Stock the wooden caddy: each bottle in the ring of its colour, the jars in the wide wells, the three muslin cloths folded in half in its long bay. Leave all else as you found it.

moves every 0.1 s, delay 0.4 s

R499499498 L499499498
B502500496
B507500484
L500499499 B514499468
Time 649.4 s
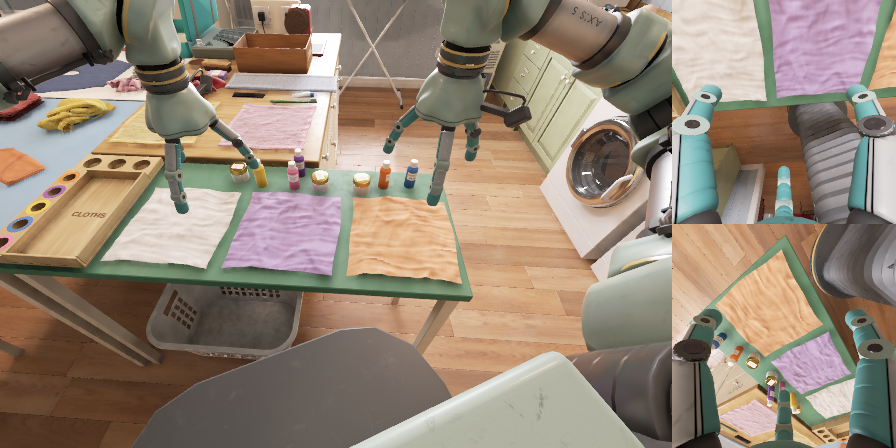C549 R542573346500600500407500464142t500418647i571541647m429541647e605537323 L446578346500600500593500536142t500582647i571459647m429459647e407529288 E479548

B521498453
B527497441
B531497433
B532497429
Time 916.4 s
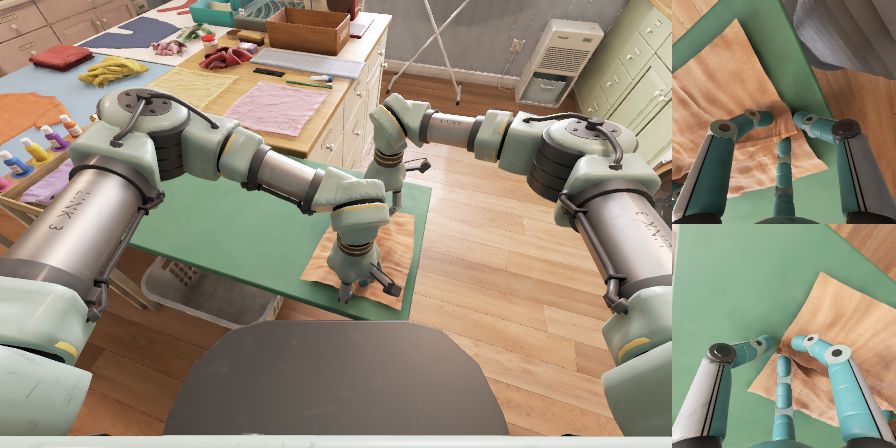C552 R529632366501600500468500405020t500479647i515509648m487507647e580559320 L511633314500600501468501405027t500521647i519488647m481489646e445551323 E500552

hold
Li492505500m507504501
Lm508504500
Li491505499m509505500
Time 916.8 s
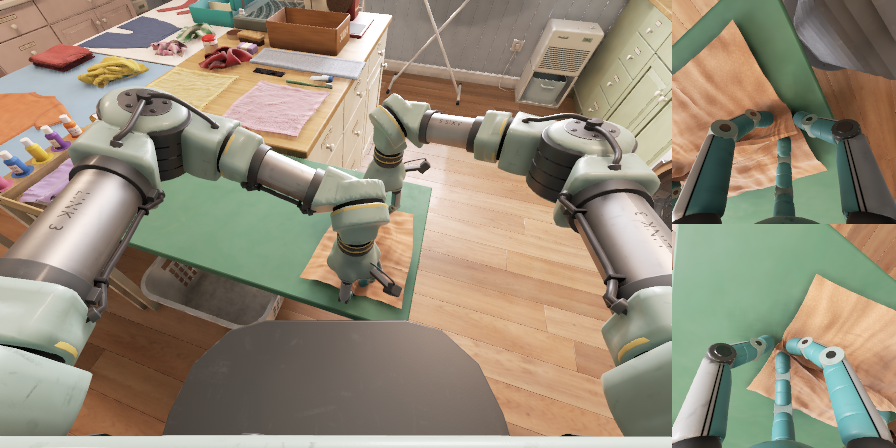C552 R529633366501600500468500405012t500479647i510505647m492503646e580559320 L511633314500600501468501405027t500521647i519489647m481489646e445551323 E500552

Li489506497m511506497
Li488507496
hold
hold
hold
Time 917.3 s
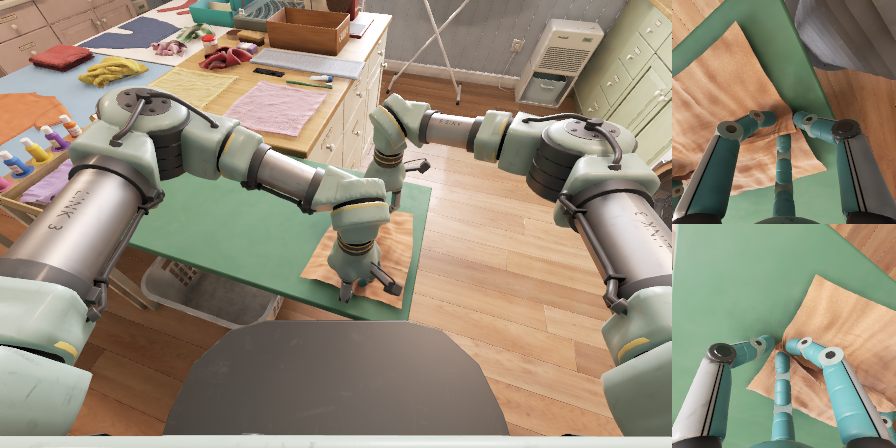C552 R529633366501600500468500405012t500479647i510505647m492503646e580559320 L511633314501600501468501405019t500521647i516491648m488493647e445551323 E500552

hold
R499498500 L498498499
R499496500 L498496499
R498492499 L499492499
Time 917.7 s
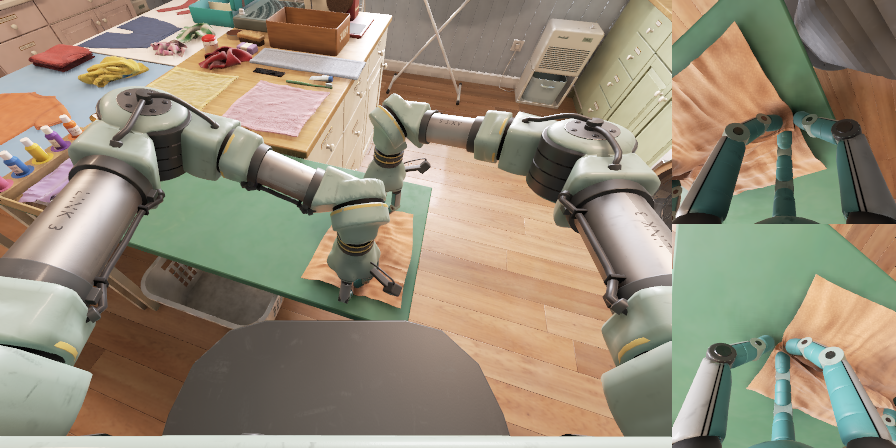C552 R529633366501600500468500405012t500479647i510505647m492503646e580559320 L511633314500600501468501405010t500521647i510495647m493497646e445551323 E500552

R499488499 L500488499
R499485498 L500485499
R499484498 L500484499
R499484498 L499484499
R499484499 L499485499
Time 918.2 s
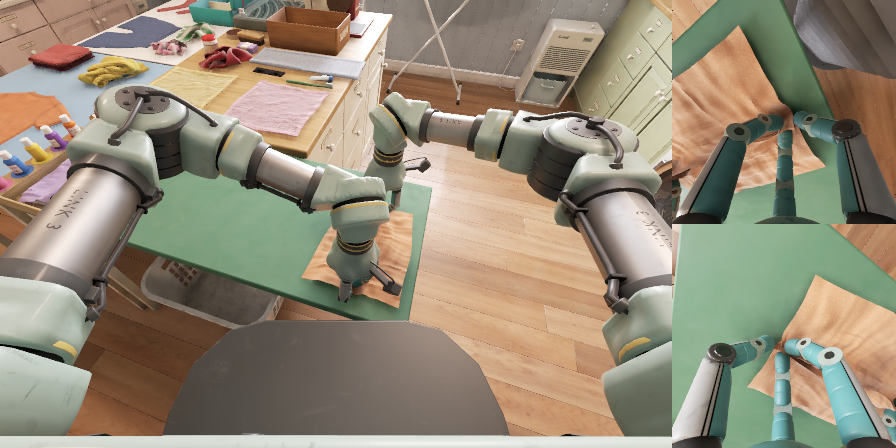C552 R529632366501600500468500405011t500479647i509504646m492503646e581559319 L510632314500600500468500405010t500521647i509496647m493498646e445551323 E500552

R499484499 L500485499
R499484499 L500485499
R500485499 L500485499
R500487499 L499487499
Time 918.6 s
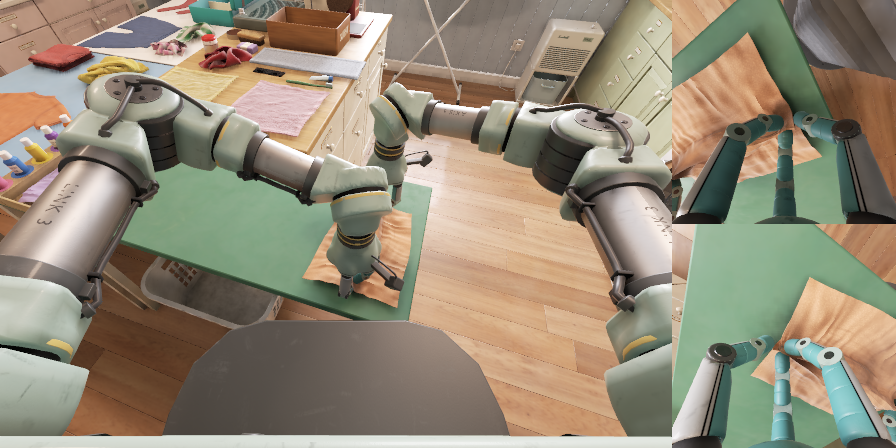C552 R529627366500600500468500405011t500479647i509504646m492502646e581556320 L510627314500600501468500405010t500521647i509496647m493498646e444547323 E500552

R500490499 L499490499
R499492499 L499492499
hold
hold
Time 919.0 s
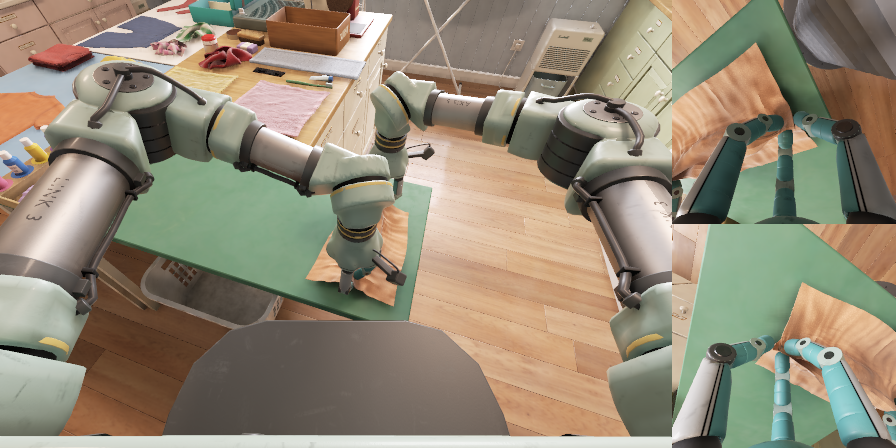C552 R529623366500600500468500405011t500479647i509504646m492502646e581553320 L511623314500600501468500405010t500521647i509496647m492498646e444544322 E500552

hold
hold
hold
L500499499
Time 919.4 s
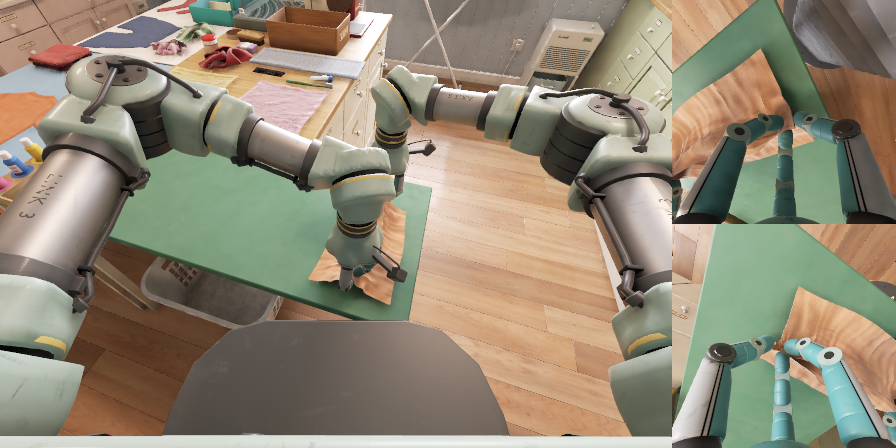C552 R529621366500600500468500405011t500479647i509504646m492502646e582551320 L510621314500600501468500405010t500521647i509496647m492498646e444542322 E500552

L501499499
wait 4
R500494498 L499494498
R499488498 L499489498
R499479498 L498480498
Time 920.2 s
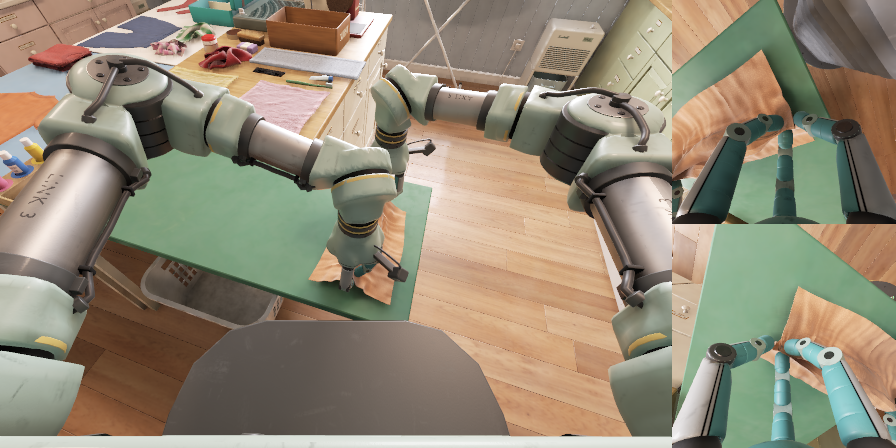C552 R529621366500600500468500405011t500479647i509504646m492502646e581551320 L511621314500600500468500405010t500521647i509496647m492498646e444542322 E500552

R498472499 L498474498
R497468499 L497469498
R496467499 L496468498
R492468499 L493469499
R488470500 L490471499
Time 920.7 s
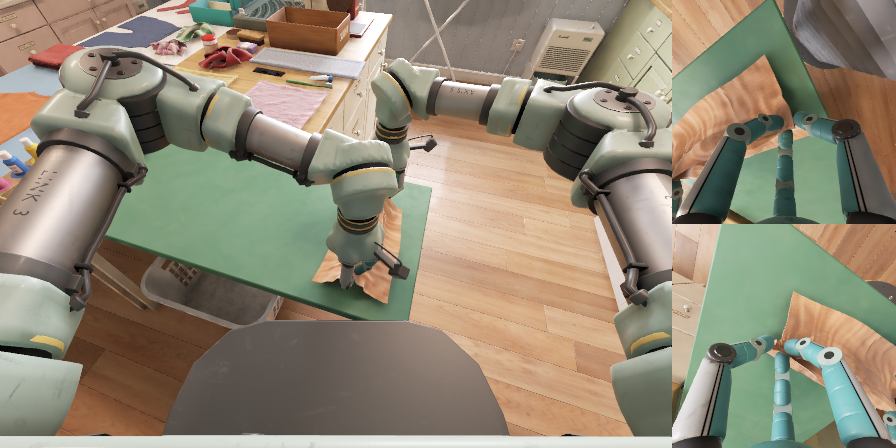C552 R529617366501600500468500405011t500479647i509504646m492502646e582550320 L511617314500600500468500405010t500521647i509496647m492498646e444541322 E500552

R483472500500499500500 L485472499499499500500
R479474500 L481474498
R476476500500498500500 L478475498500498500500e477488494
R474477501 L478476498
